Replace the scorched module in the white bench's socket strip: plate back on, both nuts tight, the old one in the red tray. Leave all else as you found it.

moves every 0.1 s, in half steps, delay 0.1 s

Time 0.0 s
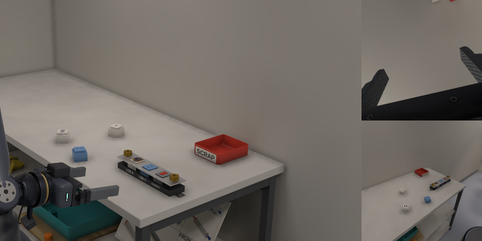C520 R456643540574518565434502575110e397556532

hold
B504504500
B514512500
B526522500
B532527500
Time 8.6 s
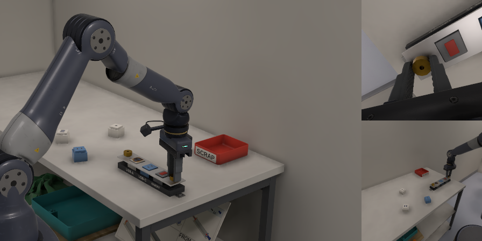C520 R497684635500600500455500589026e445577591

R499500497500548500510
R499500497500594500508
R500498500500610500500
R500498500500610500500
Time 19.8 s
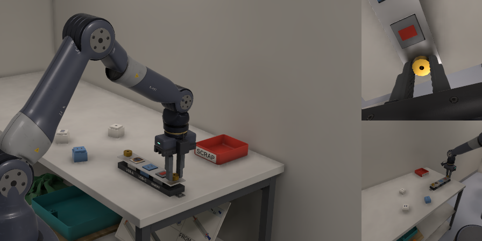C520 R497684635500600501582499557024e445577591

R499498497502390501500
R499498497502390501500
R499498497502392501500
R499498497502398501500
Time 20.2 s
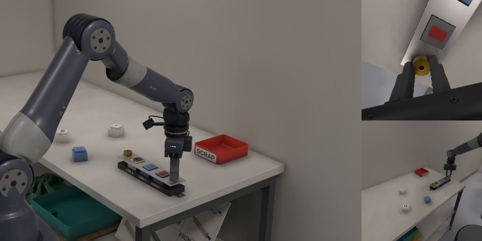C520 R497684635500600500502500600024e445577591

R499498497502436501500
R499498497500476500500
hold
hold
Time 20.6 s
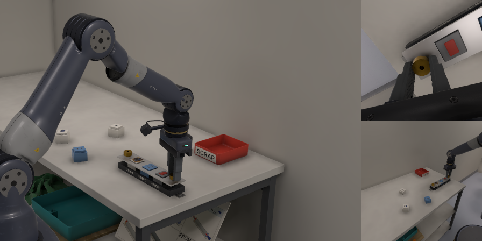C520 R497684635500600500455500589024e445577591

R499498497500546500510
R499498497500592500500
R498498499500608500500
R500498500500610500500
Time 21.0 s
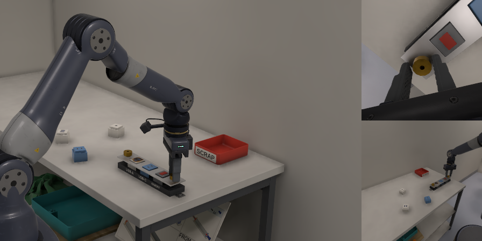C520 R497684635500600500477500597033e445577591

R500498500500608500500
R499498497498608499500
R499498497498610499500
R498500499500610500500
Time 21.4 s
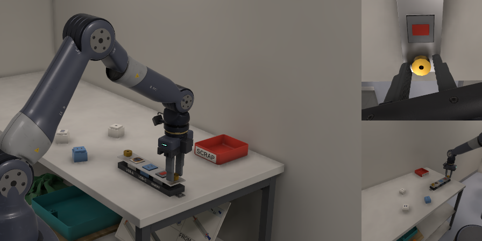C520 R497684635500600501564499576034e445577591

R498500499500610500500
R499498497500612500500
R501498498500610500500
R501498498500610500500
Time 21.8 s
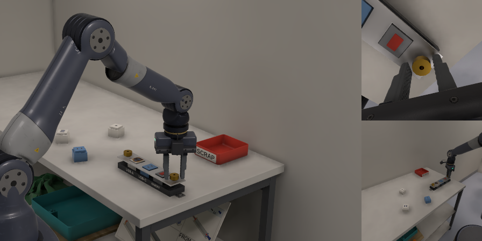C520 R497684635501600501600499503034e445577591

R498498499500610500500
R498498499500608500500
R498500499500610500500
R499500497500610500500
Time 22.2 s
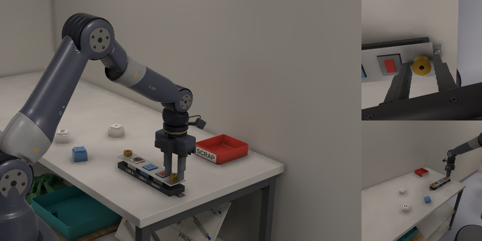C520 R497684635501600501570500428034e445577591

R499498497500612500500
R499498497500610500500
R498498499500610500500
R498498499500610500500
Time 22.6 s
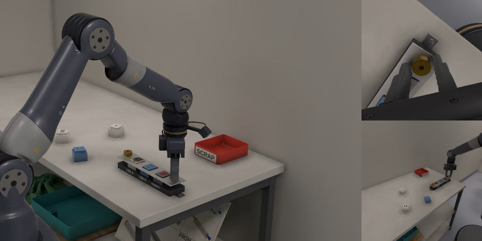C520 R497684635501600501494501400034e445577591

R501498498500610500500
R501500498500612500500
R499500497500612500500
R498498499500612500500
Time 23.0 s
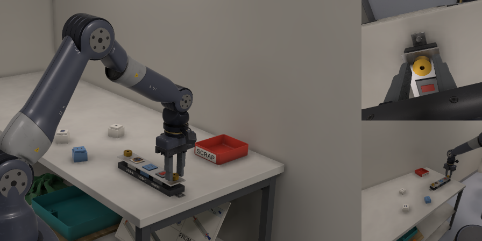C520 R497684635501600500423501437034e445577591

R498498499500610500500
R498498499500610500500
R499498497500608500500
R499498497500592500466
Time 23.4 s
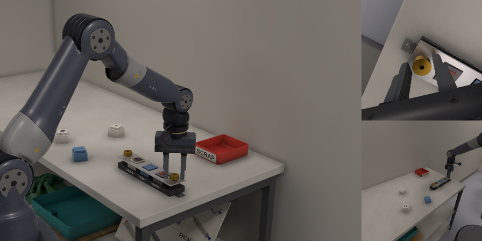C520 R497684635500600500401500516034e445577591

R499498497500518500500
R498498499500436500500
R501498498500398500500
R501498498500388500500
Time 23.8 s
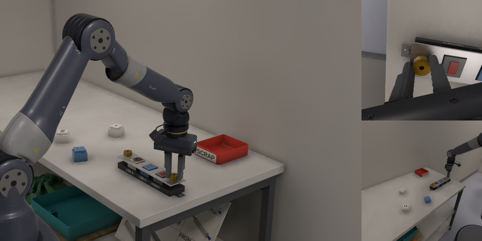C520 R497684635500600500405500531024e445577591

R501498498500388500500
R498498499502390501500
R498498499502390501500
R498498499502390501500
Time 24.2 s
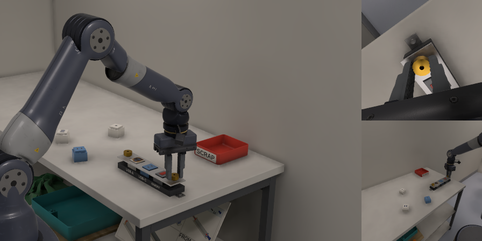C520 R497684635501600500409501459024e445577591

R498498499502390501500
R499498497502390501500
R499498497502390501500
R499498497500388500500
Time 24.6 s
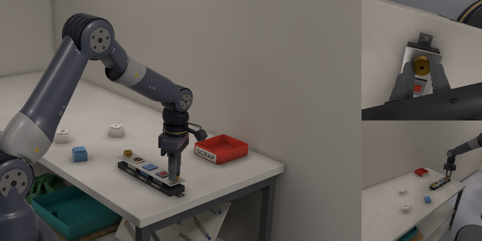C520 R497684635501600500478500402024e445577591

R498498499500390500500
R498498499502390501500
R499498497502390501500
R499498497502388501500
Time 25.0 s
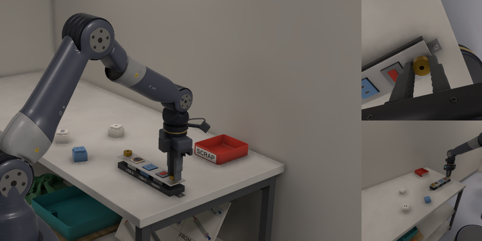C520 R497684635501600500549500413024e445577591

R499498497502388501500
R499498497500392500500
R499498497500392500500
R499498497500390500500
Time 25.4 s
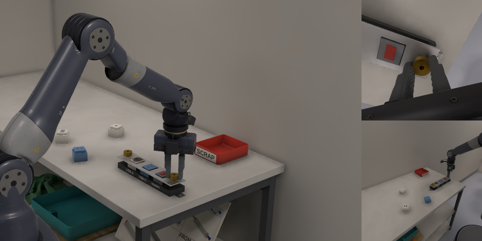C520 R497684635501600501599499488024e445577591

R499498497500390500500
R499498497500390500500
R499498497500390500500
R499498497502392501500
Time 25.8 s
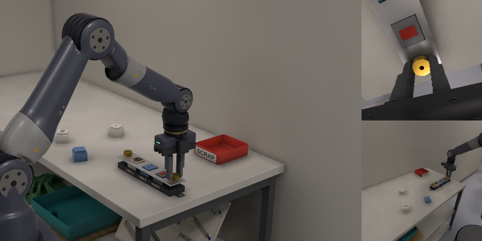C520 R497684635501600501575499566024e445577591

R499498497502392501500
R499498497500388500500
R501498498500390500500
R501498498500396500500
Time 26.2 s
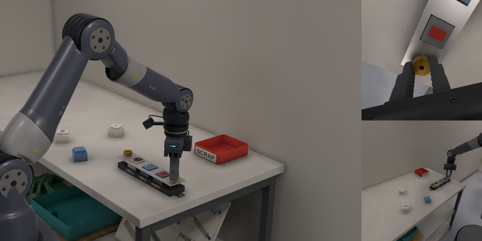C520 R497684635500600501503499600024e445577591

R501498498500436500500
R501498498500476500500
hold
hold
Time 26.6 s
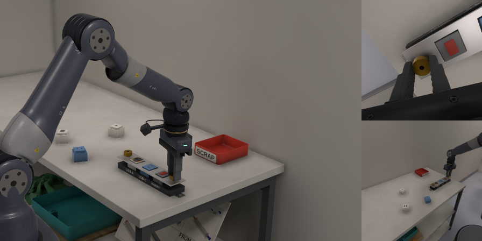C520 R497684635500600500455500589024e445577591

R501498498500546500510
R501498498500592500500
R501498498500610500500
R498500499500610500500
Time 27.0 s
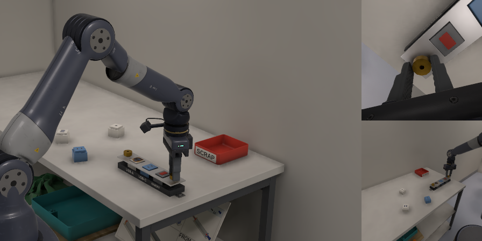C520 R497684635500600500487500599033e445577591

R498500499500612500500
R498498499500610500500
R499498497498610499500
R499498497498608499500
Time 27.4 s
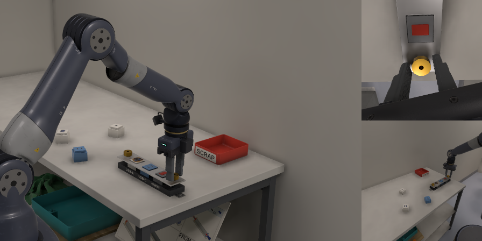C520 R497684635500600501565499576034e445577591

R498498499500610500500
R498498499500610500500
R499500497500610500500
R499500497500608500500
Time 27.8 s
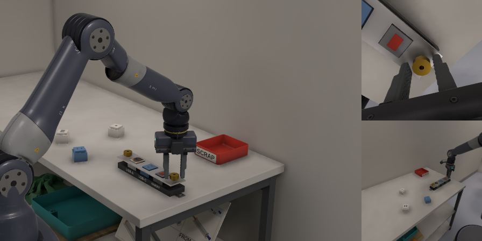C520 R497684635501600501600499502034e445577591

R499498497500610500500
R500498500500610500500
R500498500500610500500
R498498499500610500500
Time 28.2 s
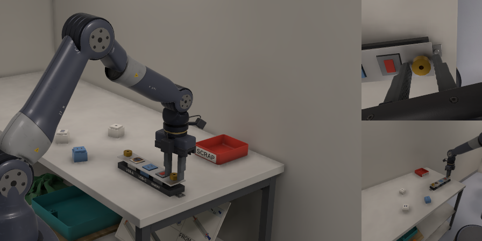C520 R497684635501600501577500436034e445577591

R499498497500608500500
R499500497500612500500
R499500497500612500500
R498498499500610500500
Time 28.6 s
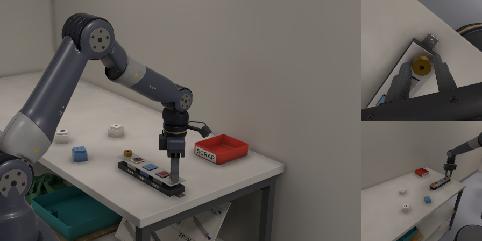C520 R497684635501600501494501400034e445577591

R498498499500608500500
R499498497500612500500
R499498497500612500500
R501498498500610500500
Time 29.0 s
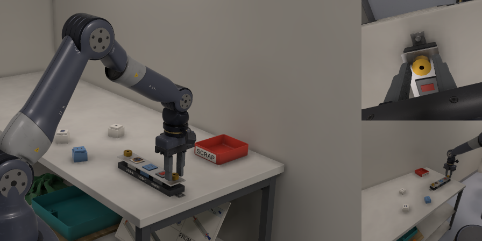C520 R497684635501600500429501429034e445577591

R500498500500608500500
R498500499500610500500
R498500499500610500500
R499498497500594500466
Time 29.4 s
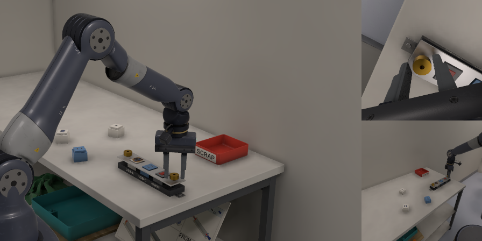C520 R497684635500600500401500516034e445577591

R499498497500516500500
R499498497500434500500
R499498497500396500500
R499498497500392500500
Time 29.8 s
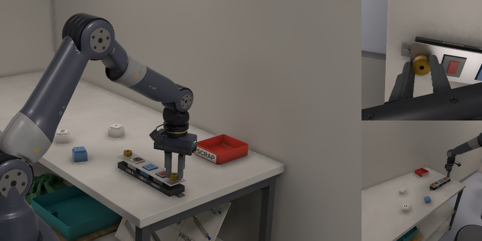C520 R497684635500600500408500539025e445577591

R499498497500392500500
R499498497500390500500
R499498497500390500500
R499498497502388501500
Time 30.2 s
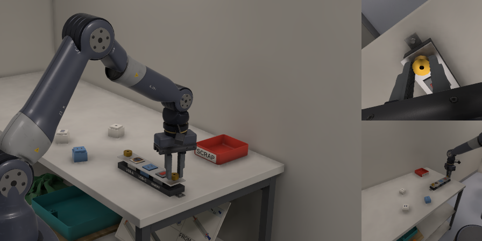C520 R497684635501600500408501460024e445577591

R499498497502390501500
R501498498500392500500
R501498498500390500500
R501498498502390501500
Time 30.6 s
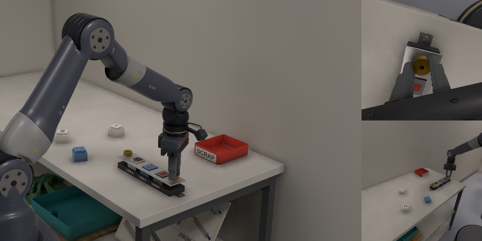C520 R497684635501600500479500402024e445577591

R501498498502388501500
R501498498500392500500
R501498498501390498500
R501498498502388501500
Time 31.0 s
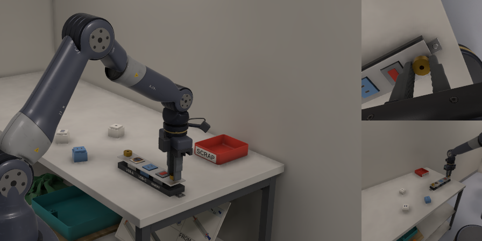C520 R497684635501600500557500418024e445577591

R501498498502390501500
R498498499502392501500
R498498499502388501500
R498498499502388501500
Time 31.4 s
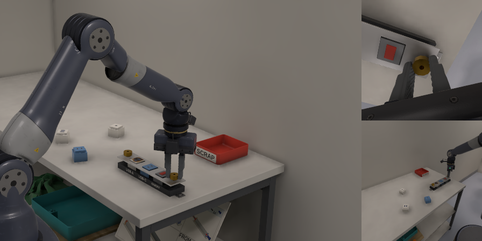C520 R497684635501600501597500477024e445577591

R499498497502390501500
R499496497502388501500
R499496497502390501500
R499496497502390501500
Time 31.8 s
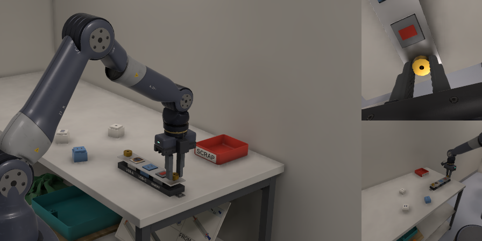C520 R497683635500600501576499565024e445577591

R499494497502390501500
R499494497500388500500
R499494497500390500500
R499494497502398501500
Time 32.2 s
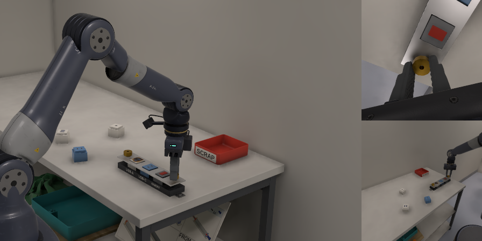C520 R497683635500600500502500600024e445577591

R499492497502436501500
hold
hold
R498500499
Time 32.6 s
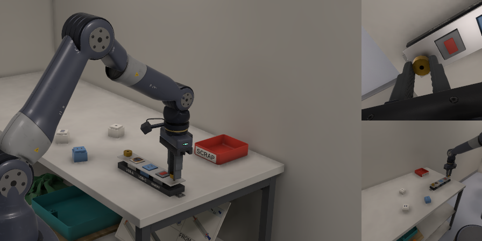C520 R497682635500600501455499589024e445577591

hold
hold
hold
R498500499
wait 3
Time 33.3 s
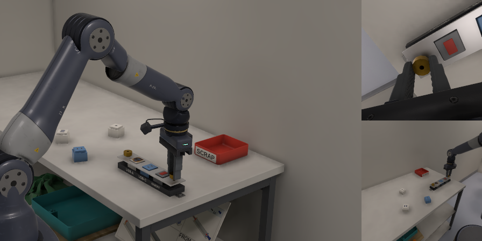C520 R497683635500600501455499589024e445577591

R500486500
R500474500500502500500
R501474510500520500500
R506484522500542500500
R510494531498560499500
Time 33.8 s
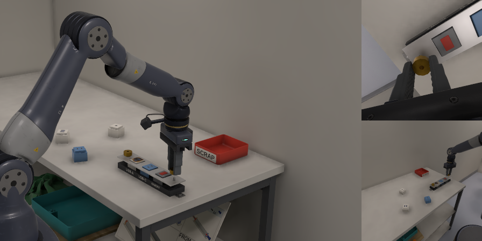C520 R497679636500600501461499592024e444576590

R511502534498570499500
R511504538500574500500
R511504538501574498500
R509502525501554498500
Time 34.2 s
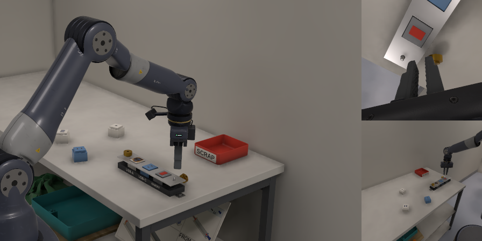C520 R499679643500600500503500600013e446580595

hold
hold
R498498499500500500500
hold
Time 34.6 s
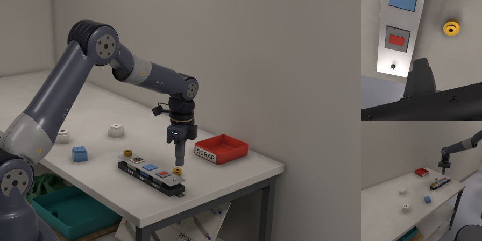C520 R501679647500600501533499594000e447582597

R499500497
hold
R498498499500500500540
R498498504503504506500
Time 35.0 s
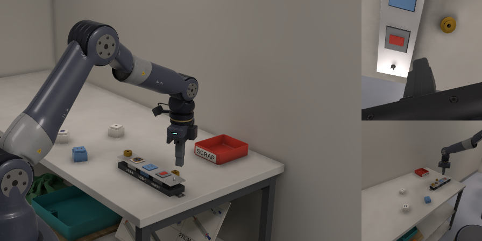C520 R501680647500600500533499594000e447582597

R500502509506510517500
R500506516514520533500
R499508527522528547500
R500508534529528555500
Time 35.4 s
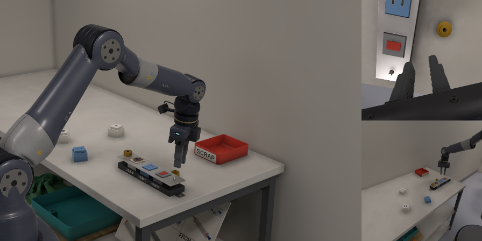C520 R501680649491600504538500592024e451586597

R500508537533526557500
R502508533534522551500
R501508528531518540500
R499514518522512526500
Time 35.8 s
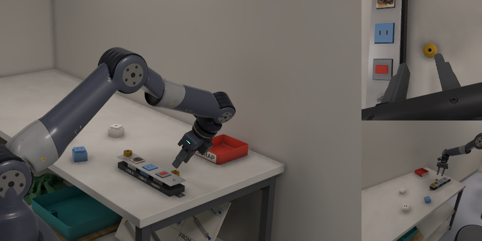C520 R501682658454582533558500582040e465599596

R499522511513506514500
R494526506505502507500
R490526506
R488522509
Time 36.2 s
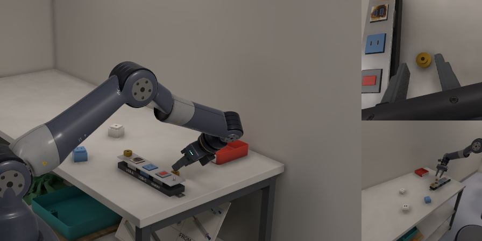C520 R501687661445571544562500578040e470607596

R485520510
R484518507
R487514507
R491508504
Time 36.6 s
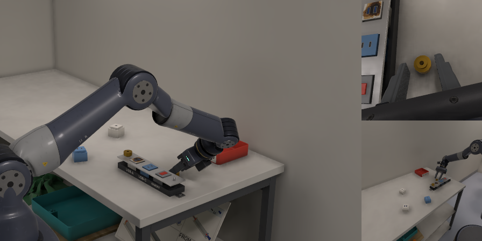C520 R499691663445571544562500578040e470609598

hold
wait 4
R501498498
hold
hold
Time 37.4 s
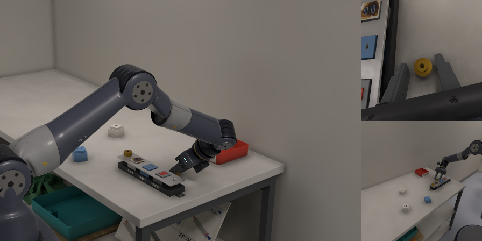C520 R497693664445571544562500578040e470609599

hold
R497498501501498498500
R496498503503496499460
hold
R498498499500498500500
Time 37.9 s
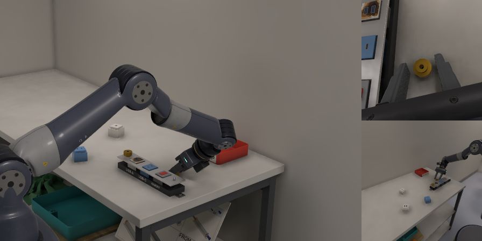C520 R497693664445571544561499579038e470609599

hold
hold
hold
R499496497
R499484497
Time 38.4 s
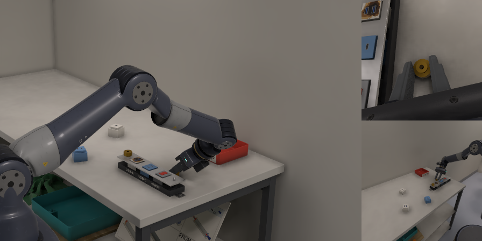C520 R497693665444571543560499580024e470609599

R501472498499502502500
R502470496488518509500
R503476495475536520500
R504484493467550527500
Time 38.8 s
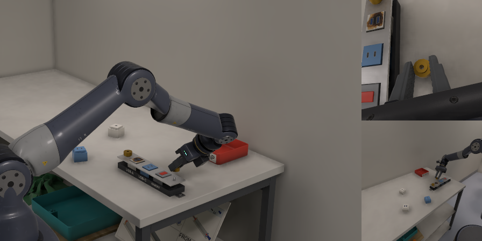C520 R497688664445571544568507573024e469607598

R506490494460558531500
R504494493459558532500
R504494493461558533500
R506496494463558534500
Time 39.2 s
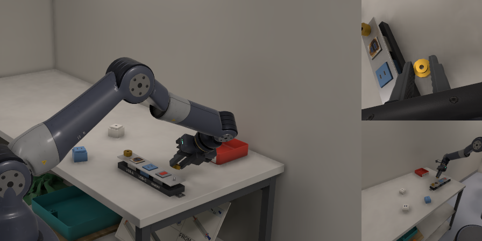C520 R498686663447571546584538538024e468604597

R506498494462560536500
R505498491462560536500
R505496491462560536500
R505498491464560537500
